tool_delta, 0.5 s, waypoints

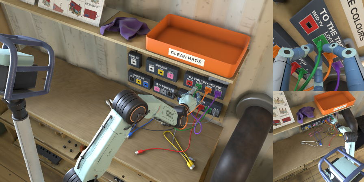R 307 1020 1039, 51 11 85, 79 -45 -42, 22, tips 0 -19 146, 16 9 146, -16 10 147. Base. Camera 1298, 0 70 72, 100 0 0

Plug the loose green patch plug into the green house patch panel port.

R503501501500500500488t500507500i495497501m507496499
